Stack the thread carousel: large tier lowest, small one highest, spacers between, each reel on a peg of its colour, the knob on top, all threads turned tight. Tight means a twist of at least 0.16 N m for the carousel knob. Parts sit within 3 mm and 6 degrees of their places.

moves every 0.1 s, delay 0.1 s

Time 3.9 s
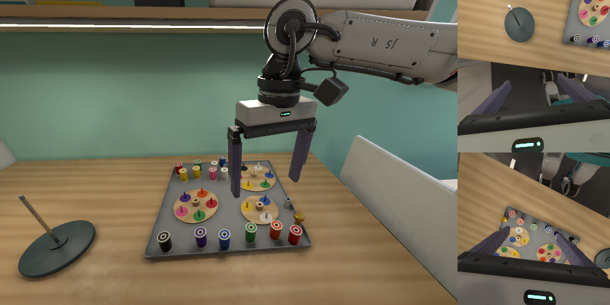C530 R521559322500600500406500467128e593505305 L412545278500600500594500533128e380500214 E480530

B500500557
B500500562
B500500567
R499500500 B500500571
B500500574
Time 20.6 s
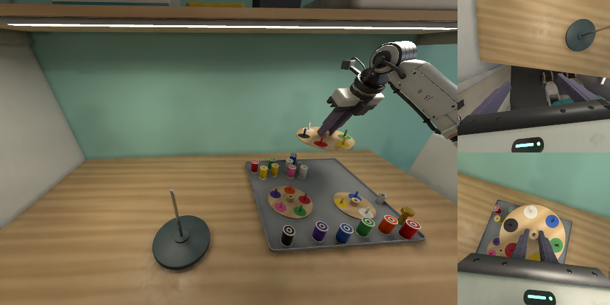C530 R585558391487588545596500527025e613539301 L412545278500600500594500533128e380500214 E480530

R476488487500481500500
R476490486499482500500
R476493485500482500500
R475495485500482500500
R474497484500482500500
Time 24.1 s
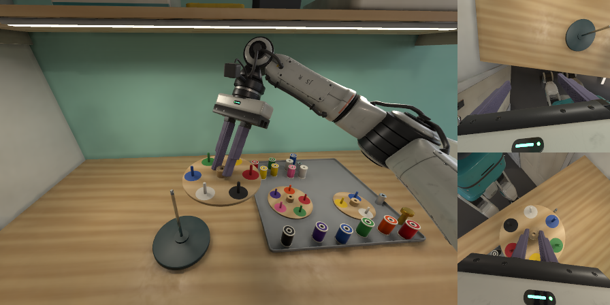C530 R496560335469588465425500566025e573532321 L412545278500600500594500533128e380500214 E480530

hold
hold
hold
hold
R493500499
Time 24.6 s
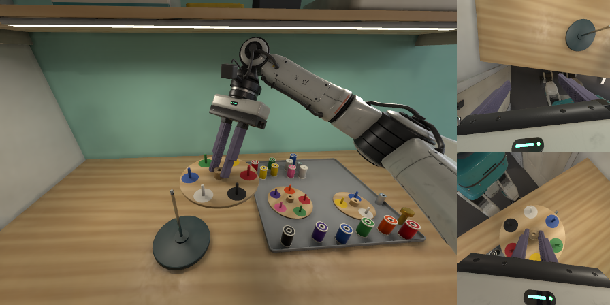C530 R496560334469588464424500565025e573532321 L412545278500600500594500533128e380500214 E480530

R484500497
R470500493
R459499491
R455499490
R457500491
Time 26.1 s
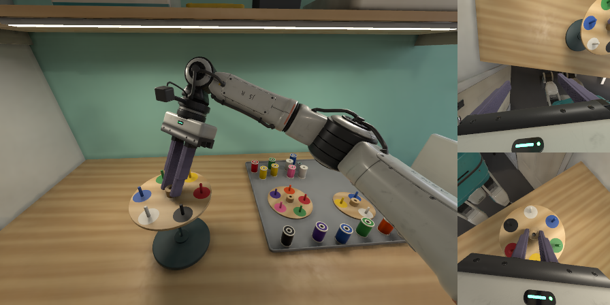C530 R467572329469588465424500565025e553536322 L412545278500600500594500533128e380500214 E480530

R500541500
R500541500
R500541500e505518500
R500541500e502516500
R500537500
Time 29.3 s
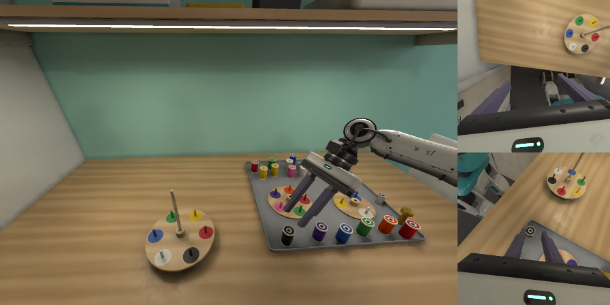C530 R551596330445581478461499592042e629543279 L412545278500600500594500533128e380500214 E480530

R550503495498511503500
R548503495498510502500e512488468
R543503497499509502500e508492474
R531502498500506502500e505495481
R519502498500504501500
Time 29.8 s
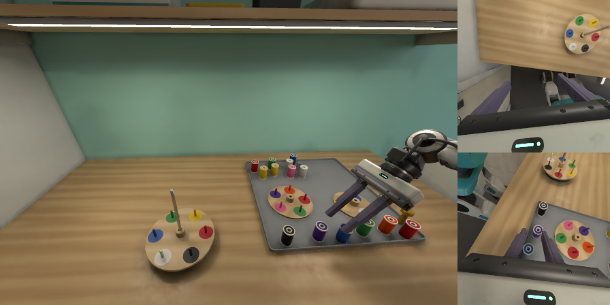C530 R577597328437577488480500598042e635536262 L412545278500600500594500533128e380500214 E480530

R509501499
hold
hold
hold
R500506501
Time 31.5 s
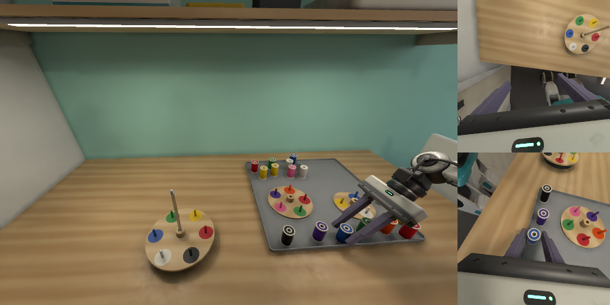C530 R580609328437576489482500598039e634537264 L412545278500600500594500533128e380500214 E480530

hold
hold
R500500500500500499492
hold
R500500500500500500500
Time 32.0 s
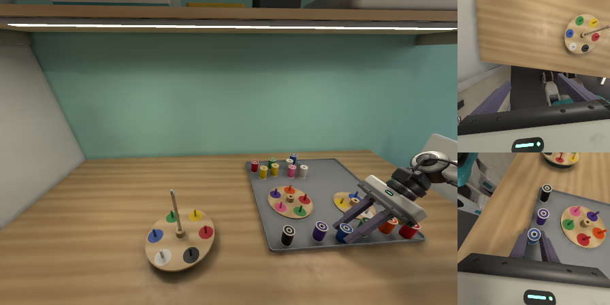C530 R580609328437577489482500598031e634537264 L412545278500600500594500533128e380500214 E480530

hold
R500499500
R500494500
R500486500
R500473500
R498462500
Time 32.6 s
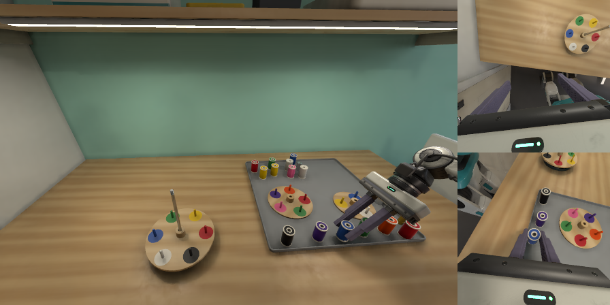C530 R580602328437577489482500598031e635536262 L412545278500600500594500533128e380500214 E480530

R488459500500503500500
R476463500499506501500
R463475501499509501500
R453489502500513501500
R448497501500515501500
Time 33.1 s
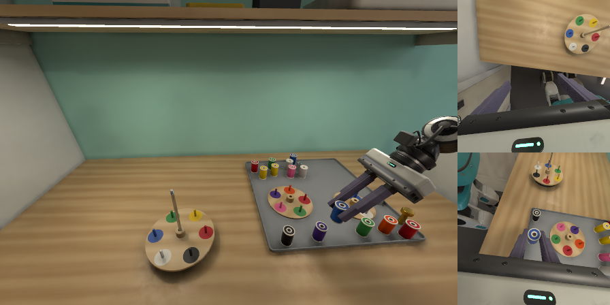C530 R564586328436577497496501600031e635535260 L412545278500600500594500533128e380500214 E480530

R448499501501515501500
R448499502501514501500
R448499502500514501500
R449500501500514500500
R449499499500514500500
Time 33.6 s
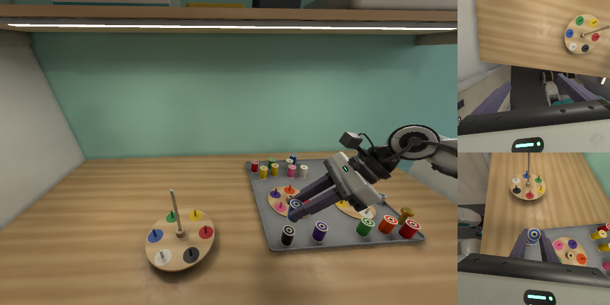C530 R536586329438577515524500597031e633537269 L412545278500600500594500533128e380500214 E480530

R449499496500515501500
R449499494500515501500e480517544
R450499492500514501500
R451499490500514500500
R452499487500515500500
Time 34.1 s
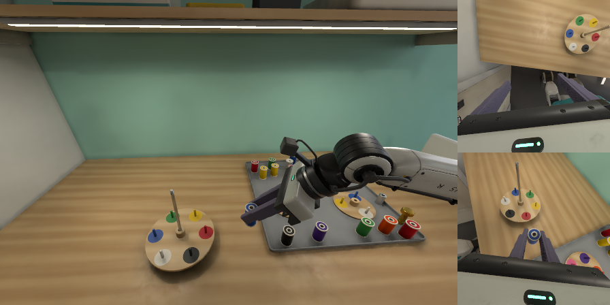C530 R508585326445577531549500587031e618547295 L412545278500600500594500533128e380500214 E480530

R453498486500515501500
R453498484501515501500e427508549
R454499483500515501500
R454499483500515500500
R453500484500515500500
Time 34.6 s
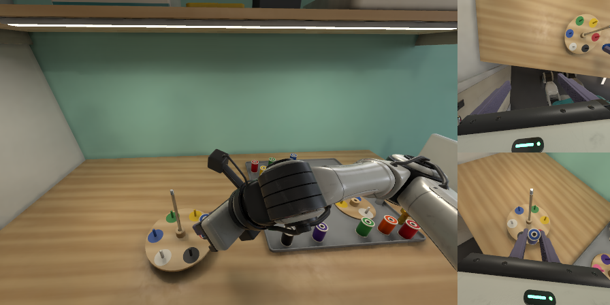C530 R482585317455577546572500570031e576552320 L412545278500600500594500533128e380500214 E480530

R454502488500516501500e419489508
R457506493500515501500e434475501
R460511502500509500500e454478497
R465514509e472494495
R476513511499500501500e489502498
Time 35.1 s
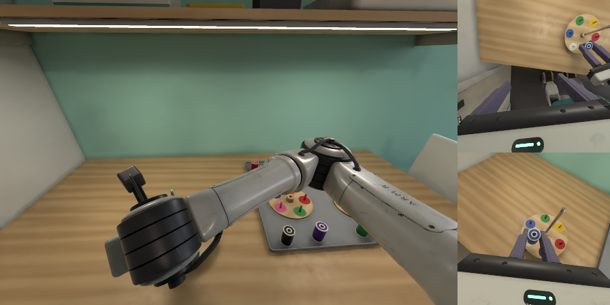C530 R459589316467577555585499553031e544545321 L412546278500600500594500533128e380500214 E480530

R488510509e497504499
R495505505
hold
hold
hold
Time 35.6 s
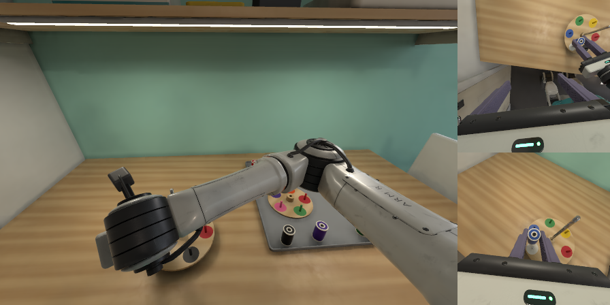C530 R455591319466577554585500553031e543545321 L412544278500600500594500533128e380500214 E480530

R498500504
R495500510
R490501517
R488501522
R490502518
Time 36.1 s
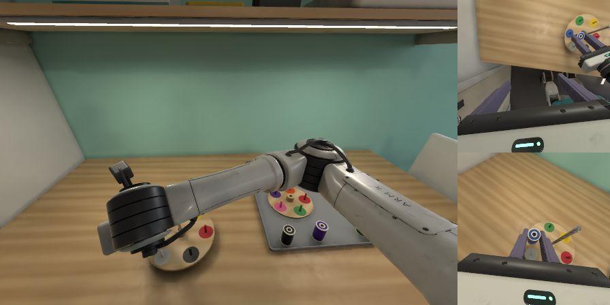C530 R452591326466577554585500553031e543545321 L412544278500600500594500533128e380500214 E480530

R493502512
R496504507
R498507504
R499509502
R500510501
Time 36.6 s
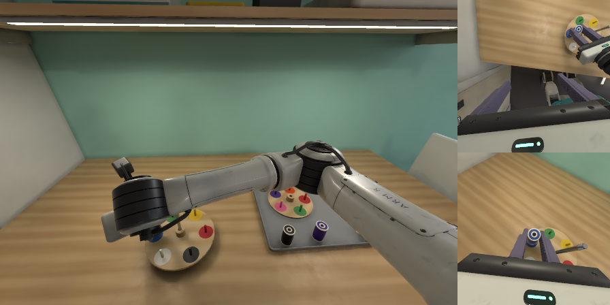C530 R449595330466577554585500553031e542546320 L412544278500600500594500533128e380500214 E480530

R500513500
R500516500
R500514499
R500509500500500500511
R500504500
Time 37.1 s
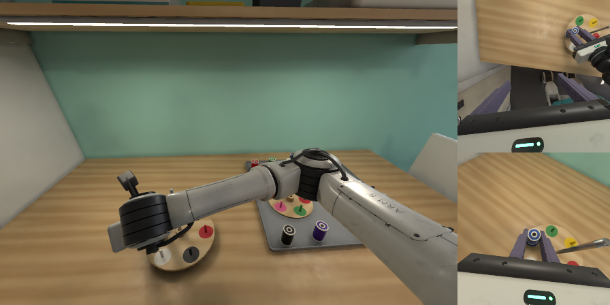C530 R449601330466577554585500553031e543550320 L412544278500600500594500533128e380500214 E480530

hold
hold
hold
hold
R500493500
R500485500
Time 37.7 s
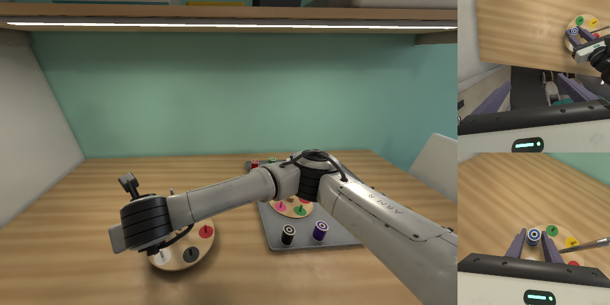C530 R449601330466577554585500553042e543550320 L412544278500600500594500533128e380500214 E480530

R500472500
R500460500
R500451500
R501448500
R506449500
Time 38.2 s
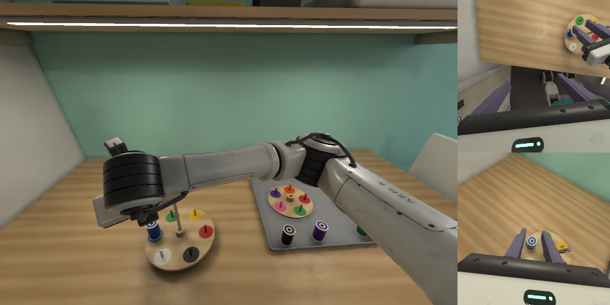C530 R450578330466577554585500553042e542538320 L412544278500600500594500533128e380500214 E480530

R514452501500499499500e512472501
R528462502499495499500
R539473502499492499500
R547485502499491499500
R551493502498492498500
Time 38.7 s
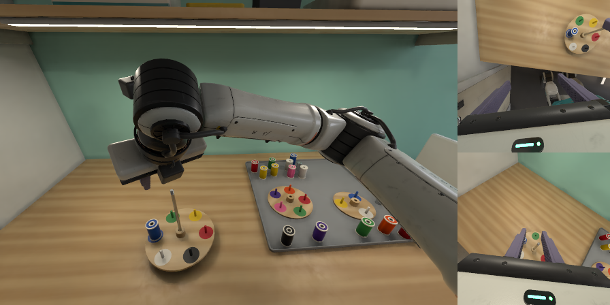C530 R467560330461578549578500562042e560531322 L412545278500600500594500533128e380500214 E480530

R552499502498492498500
R552502502498491498500
R552507501498491498500
R552511501498491498500
R551514502498491498500
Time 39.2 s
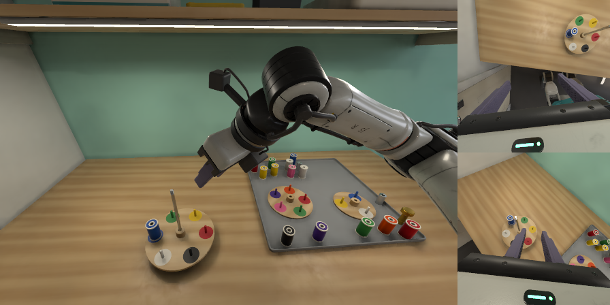C530 R495561331455580540567500574042e593538314 L412545278500600500594500533128e380500214 E480530

R550516502498491497500
R550517501498492497500
R550518501498492498500
R550518501499491498500
R549518502499491498500
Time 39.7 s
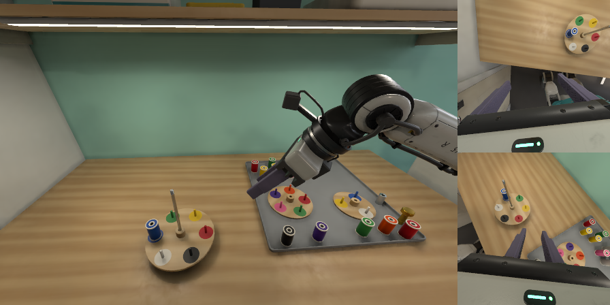C530 R523571331452583530553500585042e622542290 L412545278500600500594500533128e380500214 E480530

R549518502499491498500
R550518502499491497500
R550517502499491497500
R550518501499491498500
R550518501499491498500e508493469
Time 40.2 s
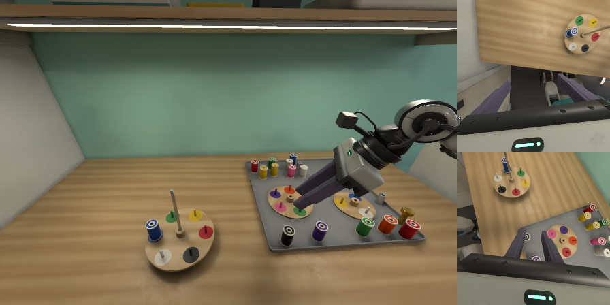C530 R551581332451585520538500592042e634535263 L412545278500600500594500533128e380500214 E480530

R550518501499491497500
R550518502499491497500
R550518501499491497500
R550518501500491497500
R549518502500492497500
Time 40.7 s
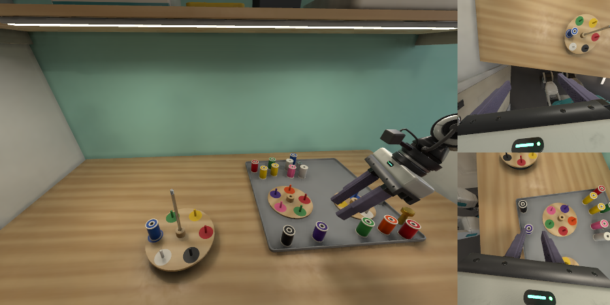C530 R579590332451587511522500598042e636533254 L412545278500600500594500533128e380500214 E480530

R547517502500492497500
R542515501500492498500
R531511501500495498500
R518506501500497498500
R508503500
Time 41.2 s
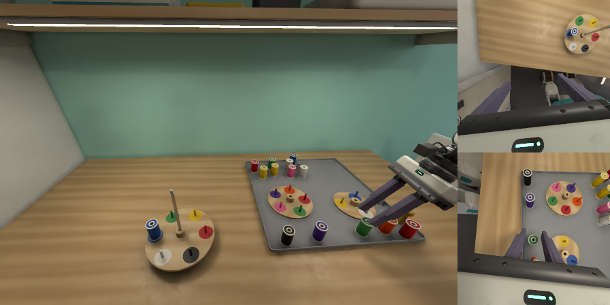C530 R599597333453588505510500599042e636533255 L412545278500600500594500533128e380500214 E480530

hold
hold
hold
R500506501
R500513502
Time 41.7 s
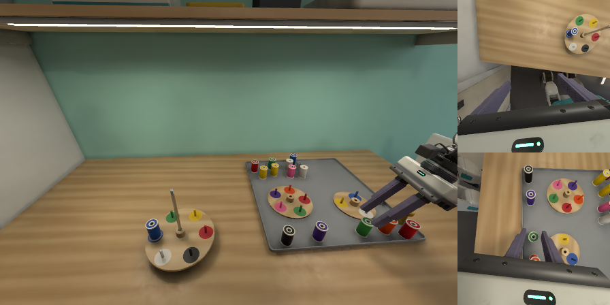C530 R599598333453588505510500599042e636533255 L412545278500600500594500533128e380500214 E480530

R500520501
R500524500
R500520500
R500512500
R500505500
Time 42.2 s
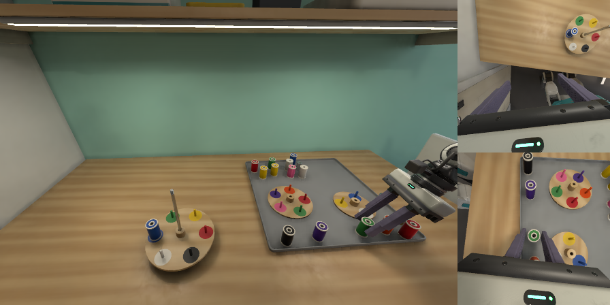C530 R599608333453588505510500599042e636533257 L412545278500600500594500533128e380500214 E480530

hold
R500500500
R500500500500500500482
hold
hold
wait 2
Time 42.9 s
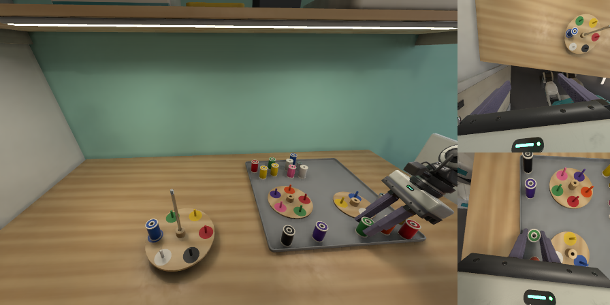C530 R599609333453588505510500599030e636533257 L412545278500600500594500533128e380500214 E480530

hold
R500500500500500500493
R500500500500500500504
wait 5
R500494500e501504497
R498487501
R486481504500498500500
R471479507500496500500
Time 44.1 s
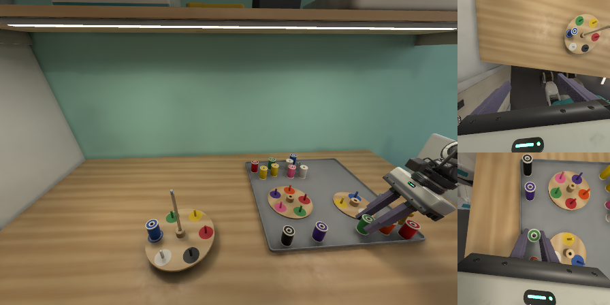C530 R597604334453588504509500600030e636535257 L412545278500600500594500533128e380500214 E480530

R460484510500494500500
R453490512500493500500
R450492513500493500500
R450492513500493500500
R450492513500493501500
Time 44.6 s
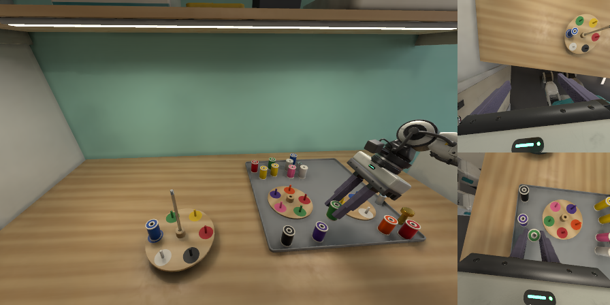C530 R571597341454589498496500600030e632540273 L412545278500600500594500533128e380500214 E480530

R450492512500493501500
R449492510500493501500
R449492508501493500500
R449492506501493500500
R449492503500493501500e472505533
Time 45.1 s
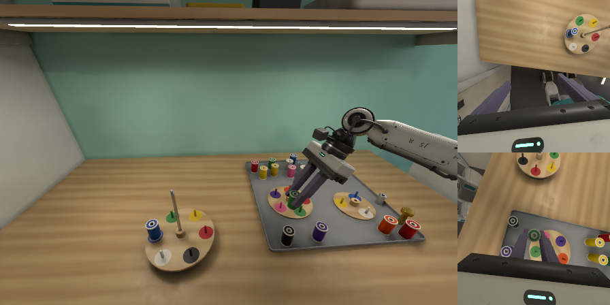C530 R543593346454588492482500598030e620546293 L412545278500600500594500533128e380500214 E480530

R449493500500493501500e471500531
R449492498501493500500e469500529
R448492495501493500500
R449493493500493501500
R449493493500493501500
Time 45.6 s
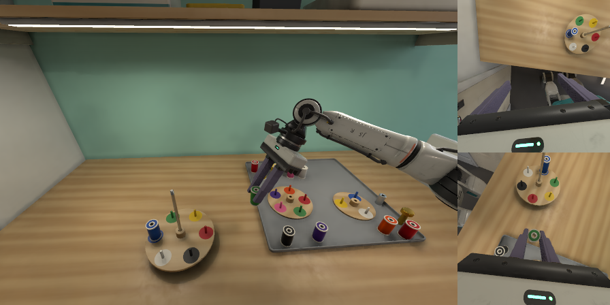C530 R514589345456588485468500595030e602547310 L412545278500600500594500533128e380500214 E480530

R449493494500493500500
R449496496501493500500
R448499497501493501500
R448503499500495501500
R449506501
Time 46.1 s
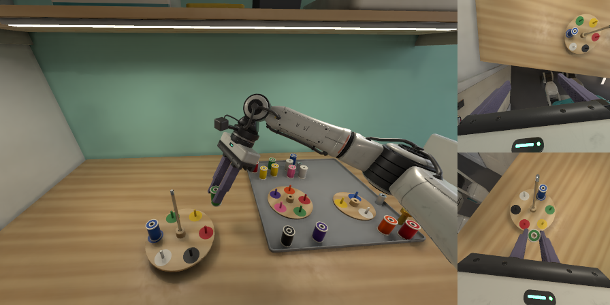C530 R485588343458588479456501590030e576547320 L412545278500600500594500533128e380500214 E480530

R452508503
R458510504501500501500
R470508503
R482506503
R492503502
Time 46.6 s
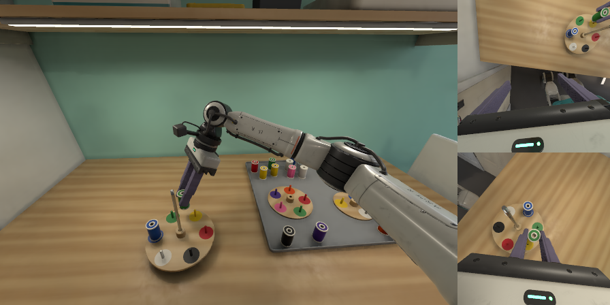C530 R465592344458588479456500590030e558547322 L412545278500600500594500533128e380500214 E480530

hold
hold
hold
R494500499
R488500498
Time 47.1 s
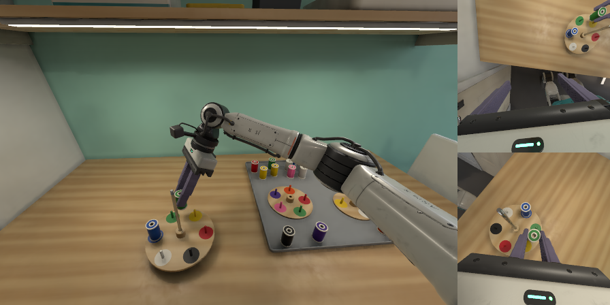C530 R464592344457588479456500590030e557547322 L412545278500600500594500533128e380500214 E480530

R484501497500500499500
R484502497
R487504497
R492505498
R497508500
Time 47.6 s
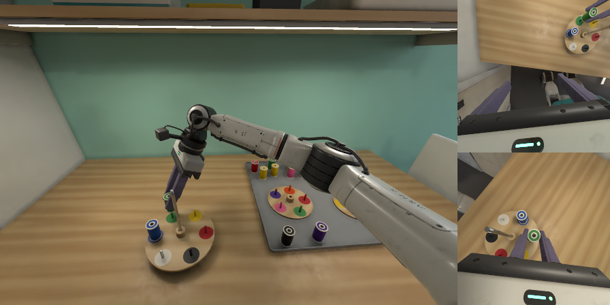C530 R457594343458588479456501590030e550547322 L412545278500600500594500533128e380500214 E480530

R499510500
R500514500
R501518500
R500515500
R500509500500500500512
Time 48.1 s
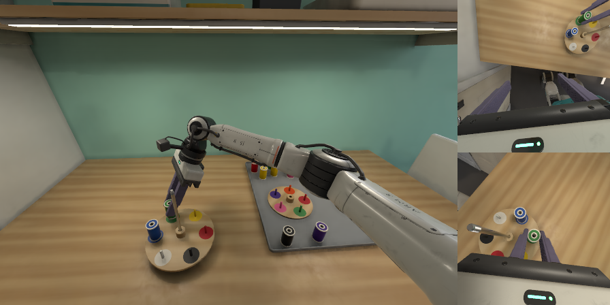C530 R457602343458588479456500590030e550551321 L412545278500600500594500533128e380500214 E480530

R500505500
hold
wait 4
R500500500
hold
hold
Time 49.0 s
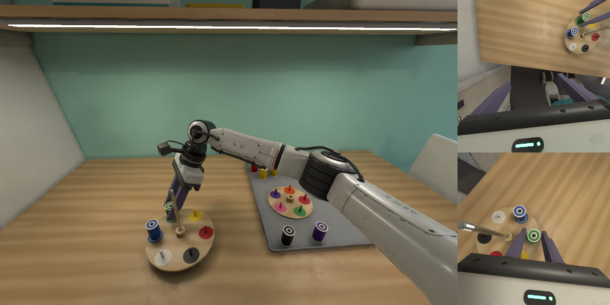C530 R457603343458588479456500590042e550552321 L412545278500600500594500533128e380500214 E480530

R500494500
R502485501
R510475505
R520471510
R532476515500501500500
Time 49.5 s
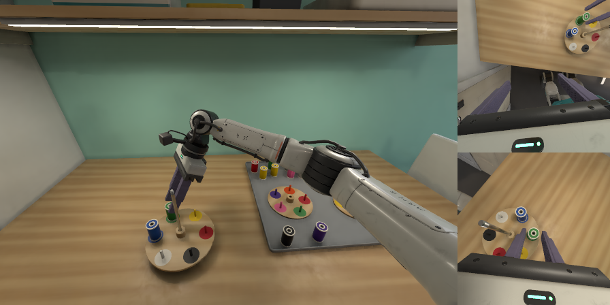C530 R461593345458588479456500590042e553547322 L412545278500600500594500533128e380500214 E480530

R540485519500503500500
R544494522500508500500
R544499523500514500500e542499497
R545502523500516500500e542499495
R547503523499515500500
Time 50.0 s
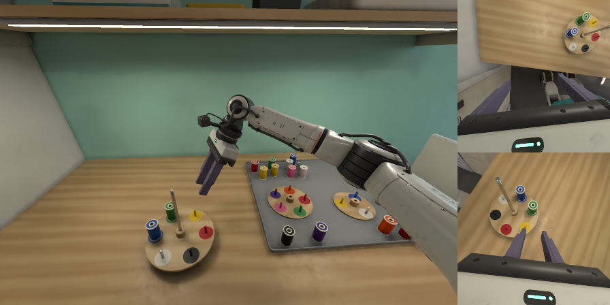C530 R485589357455588488474499597042e575545321 L412545278500600500594500533128e380500214 E480530

R548504524499515500500
R547504524500515500500
R547504523500514499500
R547504524500514499500
R548505524500514500500
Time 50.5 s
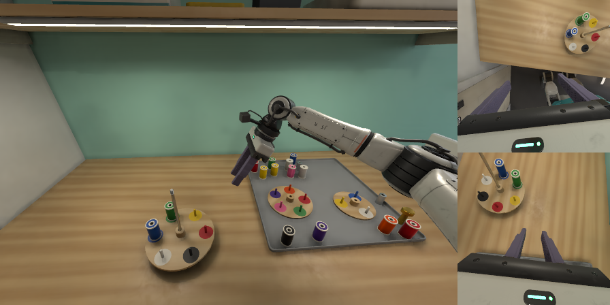C530 R512591370453588501502500600042e593546315 L412545278500600500594500533128e380500214 E480530

R548505524500514500500
R548504524500515500500
R547504524500515500500
R548504524500514499500
R548504523500514499500
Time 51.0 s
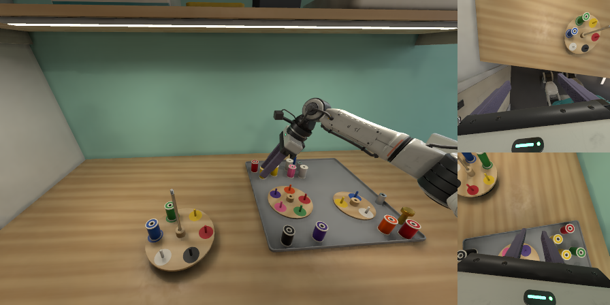C530 R539594383455588514530500596042e604546308 L412545278500600500594500533128e380500214 E480530

R548504523500515500500
R549504524500515500500
R549504524501514499500
R548505523501514499500
R545504522500514500500
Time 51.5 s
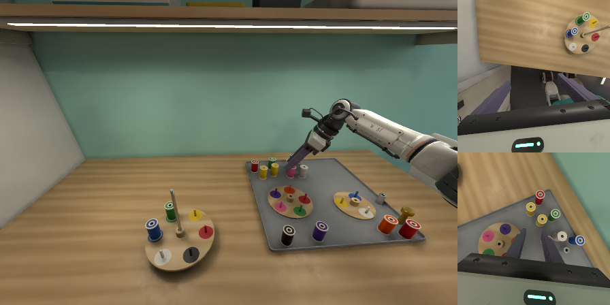C530 R566596396461588526555500584042e607546305 L412545278500600500594500533128e380500214 E480530

R540503520500512500500
R529502515501509499500
R518501509501506499500
R508501504
hold
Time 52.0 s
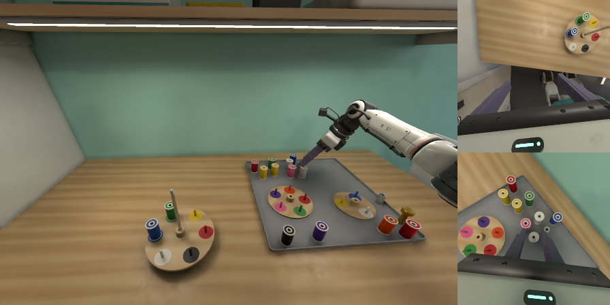C530 R581597402465588531567500575042e606546307 L412545278500600500594500533128e380500214 E480530

hold
R500500500
hold
R500506500
R500513500
R500520501e500505499
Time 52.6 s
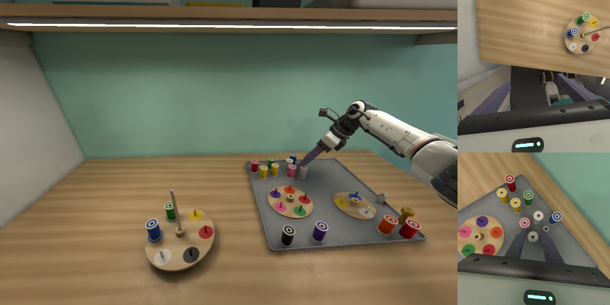C530 R581599402465588531566500575042e606547307 L412545278500600500594500533128e380500214 E480530

R500524501e500504499
R500520500e500506499
R500512500e500505499
R500505500
R500501500
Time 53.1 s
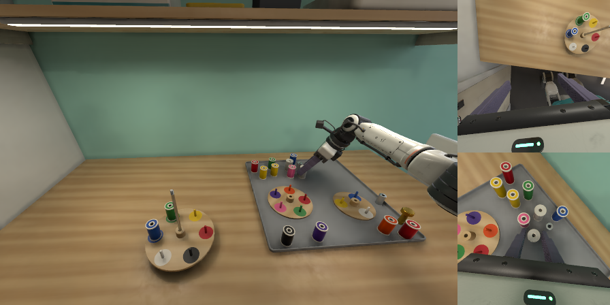C530 R581609403465588531566500575042e606549306 L412545278500600500594500533128e380500214 E480530

hold
R500500500500500500482
hold
hold
hold
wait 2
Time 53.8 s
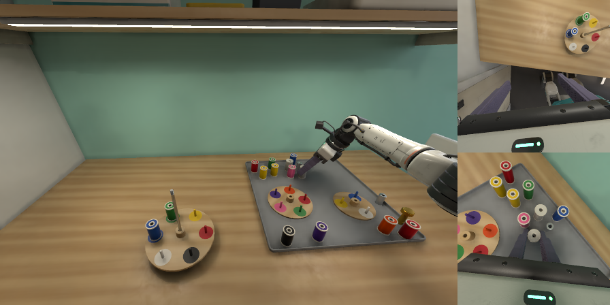C530 R581609403465588531566500575030e606549306 L412545278500600500594500533128e380500214 E480530

hold
R500500500500500500492
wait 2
R500494500
R499486498
R493479487
R486476475500498500500
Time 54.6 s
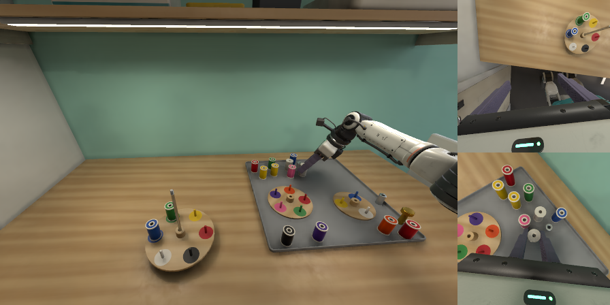C530 R579603400465588531566500575030e609547304 L412545278500600500594500533128e380500214 E480530

R480478465500497500500
R475482458499496501500
R473485455499496501500
R473486454499496501500
R473486454499496501500
